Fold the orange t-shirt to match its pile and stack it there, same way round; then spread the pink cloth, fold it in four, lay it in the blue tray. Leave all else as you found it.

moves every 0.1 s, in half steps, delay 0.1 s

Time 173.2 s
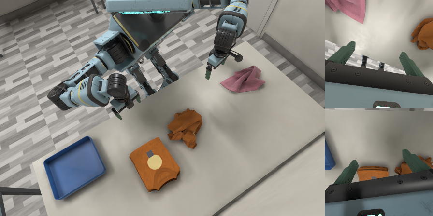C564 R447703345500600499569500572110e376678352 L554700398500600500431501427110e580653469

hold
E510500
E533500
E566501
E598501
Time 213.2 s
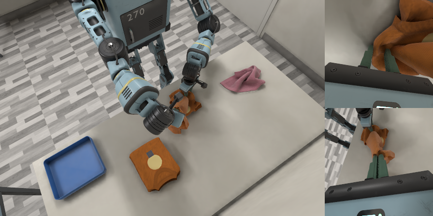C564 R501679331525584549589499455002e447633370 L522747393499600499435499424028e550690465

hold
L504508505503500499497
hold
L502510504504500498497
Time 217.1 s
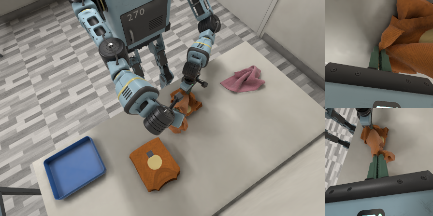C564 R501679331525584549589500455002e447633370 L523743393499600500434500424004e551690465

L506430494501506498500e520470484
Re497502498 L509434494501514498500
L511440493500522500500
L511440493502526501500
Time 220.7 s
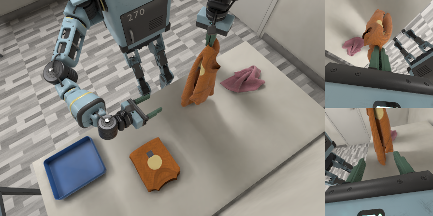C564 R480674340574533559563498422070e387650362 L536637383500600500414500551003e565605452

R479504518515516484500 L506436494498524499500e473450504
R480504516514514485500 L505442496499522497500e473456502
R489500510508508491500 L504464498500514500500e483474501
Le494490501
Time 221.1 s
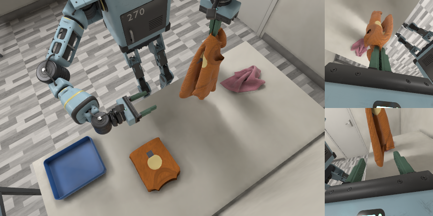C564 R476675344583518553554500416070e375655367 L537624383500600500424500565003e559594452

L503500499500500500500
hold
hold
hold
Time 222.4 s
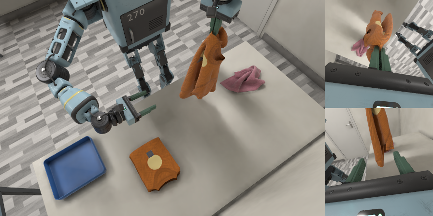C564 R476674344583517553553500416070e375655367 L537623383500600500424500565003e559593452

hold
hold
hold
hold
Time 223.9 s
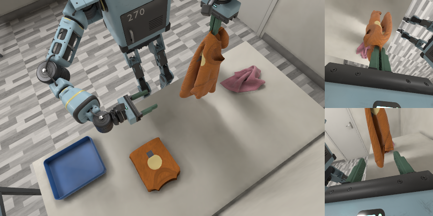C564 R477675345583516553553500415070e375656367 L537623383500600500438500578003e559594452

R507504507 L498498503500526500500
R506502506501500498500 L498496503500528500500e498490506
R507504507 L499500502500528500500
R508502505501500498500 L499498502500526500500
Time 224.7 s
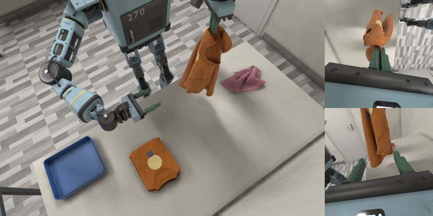C564 R481676348584514553554500416070e376658368 L536622384500600500474500596003e559593453

R507502507501500498500 L499498502500526500500e500496504
R507502507 L499500502500526500500
R507502507501500498500 L498498503500526500500e497486508
R507504507 L498498503500526500500
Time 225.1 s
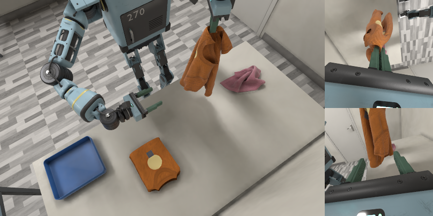C564 R482677349584513553554500416070e377659368 L536622385500600500494500600003e559592454

R506502506501500498500 L498496503498526499500
R506502506 L498498503500526500500
R507504507 L499498502500526500500
R508504505501500498500 L499498502500528500500
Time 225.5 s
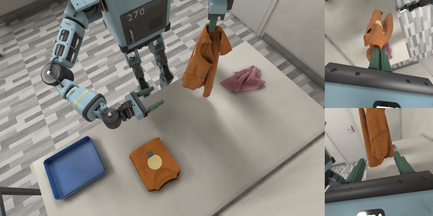C564 R484677351584511553554500416070e377660368 L535621386500600500514500599003e559592454

R506502506 L498498503500528500500
R506502506501500498500 L498498503500526500500e501498503
R507502507 L498498503500526500500
R507502507501500498500 L498498503500526500500e498490506
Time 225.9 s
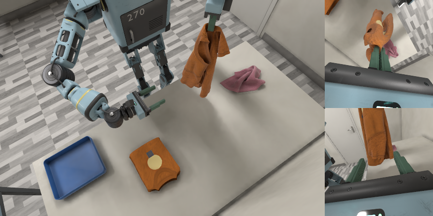C564 R485678352584510553554500416070e378661368 L535621386500600500534500594003e560592454

R507504507 L499500502500526500500e497486508
R508502505501500498500 L499496502500524500500
L499498502500516500500
hold
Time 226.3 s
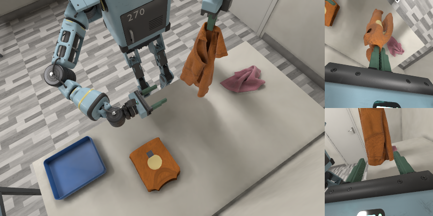C564 R487679354584509554554500416070e379662368 L535621387500600500552500586003e559590455

hold
hold
hold
hold
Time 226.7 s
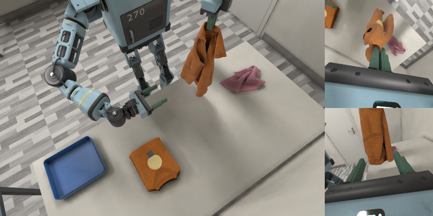C564 R487679354584509554554500416070e379662368 L535621387500600500554500584003e560590455

hold
hold
R499500502
hold
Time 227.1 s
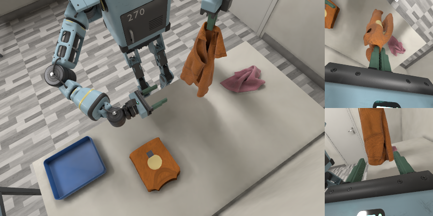C564 R487679354584509554554500416070e379662368 L535621387500600500554500584003e560590455

R500500500
hold
hold
R503498502500498500500 L498500499500512500500
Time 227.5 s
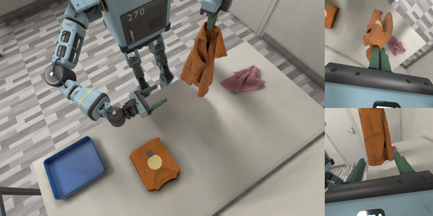C564 R487679354584509554554500416070e379662368 L535621387500600500554500584003e560590455

R507498507500494500500 L498500496500522500500
R509498508500492500500 L498500496500526500500
R507498507500492500500 L498500496500526500500
R507498507500492500500 L498500496500526500500e495498497
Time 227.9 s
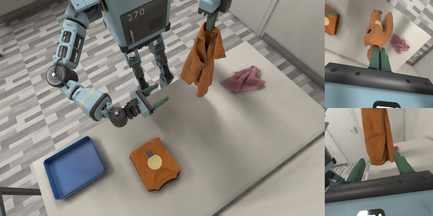C564 R489678355582509557557500418070e381662368 L534621386500600500566500575003e559591454

R507498507500492500500 L498500496500526500500
R507498507500492500500 L498498496500526500500
R506500509500492500500 L498500496500526500500
R507498507500494500500 L498500496499526502500
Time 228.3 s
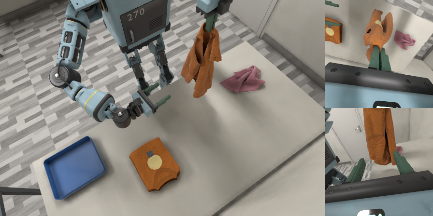C564 R490678357578509562562500422070e385662367 L534621385500600500580500560003e558591453

R507498507500494500500 L498500496500526500500
R507498507500492500500 L498500496500526500500
R507498507500492500500 L498500496500526500500e493490500
R507498507500492500500 L498500496500526500500e491482506
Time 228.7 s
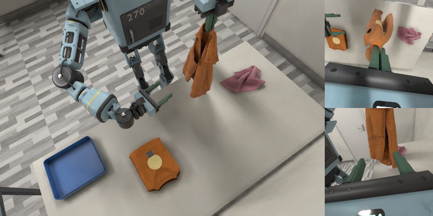C564 R492677358574509566567500425070e388662366 L533621384500600500590500543003e558593452

R507498507500492500500 L498498496500526500500
R507498507500494500500 L498500496500524500500
R508498505500494500500 L498500496500524500500
R507498507500492500500 L496500495498526499500
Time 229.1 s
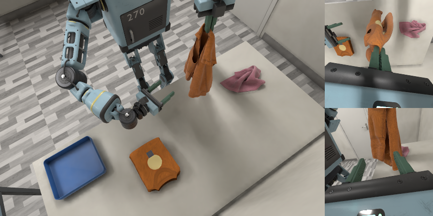C564 R494677360571509570570500429070e392662365 L533621384500600501597500525003e556591452

R507498507500492500500 L498500496498526499500
R507498507500492500500 L498500496500526500500
R507498507500494500500 L498498496500526500500
R506498506500494500500 L498500496500526500500e495498497
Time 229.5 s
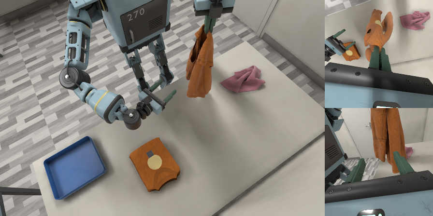C564 R495677361566509574575500433070e396662365 L532621383500600500600500506003e556592451

R506498506500492500500 L498500496500524500500
L498498499500514500500
L500500500
R500500500
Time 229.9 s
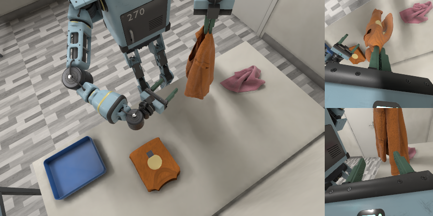C564 R496676362563509577577501436070e399662364 L532621382500600500600500492003e555592451

hold
hold
hold
hold
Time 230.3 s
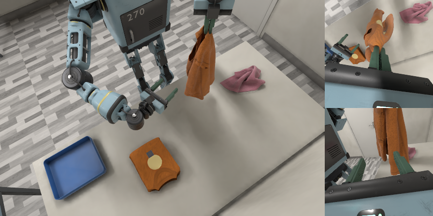C564 R496676362563509577577501436070e399662364 L532621382500600500600500492003e555592450

hold
hold
hold
hold
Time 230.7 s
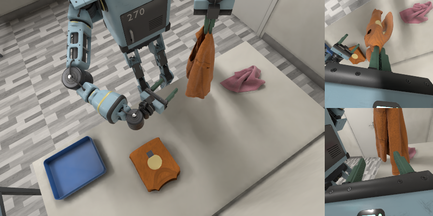C564 R496676362563509577577501436070e399662364 L532621382500600500600500492003e555592450

hold
hold
hold
hold
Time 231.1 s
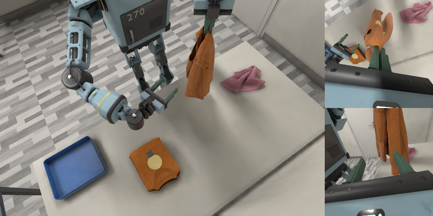C564 R496676362563509577577501436070e399662364 L532621382500600500600500492003e555592451

hold
hold
hold
hold
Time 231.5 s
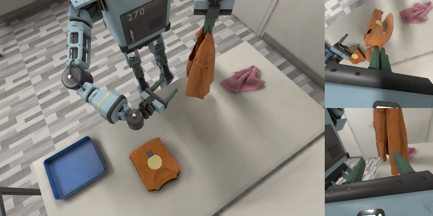C564 R496676362563509577577501436070e399662364 L532621382500600500600500492003e555592451

R509498508501500498470
R519496519
R523496524501500498500
R522494521501500498500
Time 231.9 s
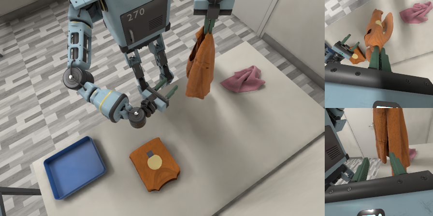C564 R499676365563508577577500436043e400663364 L532621382500600500600500492003e555592450

R522494521503500499500
R522494521503500499500
R522496521
R522496521501500498500
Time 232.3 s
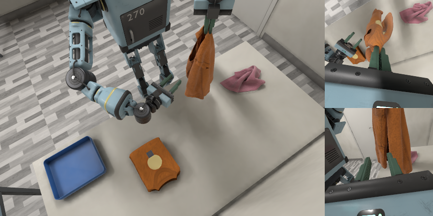C564 R504675370563506577577501436040e402664365 L532621382500600500600500492003e555592450

R522496521502500497500
R522494521
R521494523503500499500
R519496522
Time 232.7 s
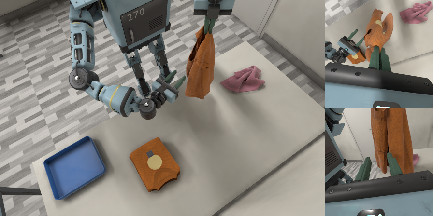C564 R509674374563504577577500437040e404665365 L532621382500600500600500492003e555592450

R519500522
R520502525
R520502525
R518500523
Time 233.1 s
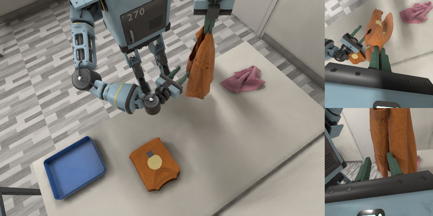C564 R513674380563503577577501437040e407666366 L532621382500600500600500492003e555592450

R518500523
R520502525
R520502525
R517500522
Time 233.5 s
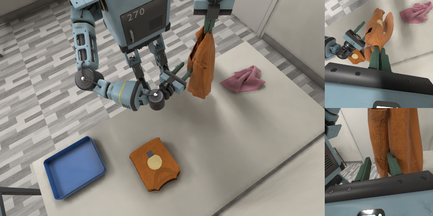C564 R518674385563504577577500437040e409667367 L532621382500600500600500492003e555592450

R511500512
hold
R500500500
hold
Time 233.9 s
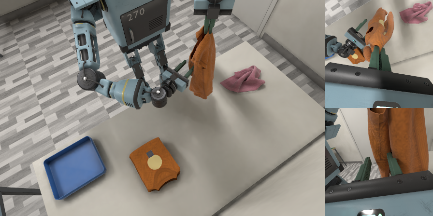C564 R520674387563504577577500436040e411668367 L532621382500600500600500492003e555592450

hold
hold
hold
hold
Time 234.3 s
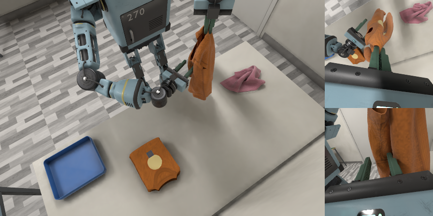C564 R520674387563504577577500436040e411668367 L532621382500600500600500492003e555592450

hold
hold
R502500497500500500507
R504500493
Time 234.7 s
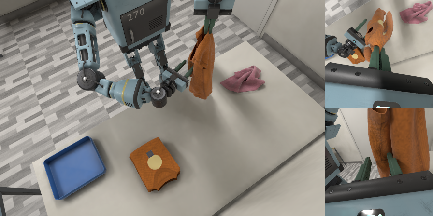C564 R520674387563504577577500436040e411668367 L532621382500600500600500492003e555592451

R505498492
R507500493
R508500495
R504500500
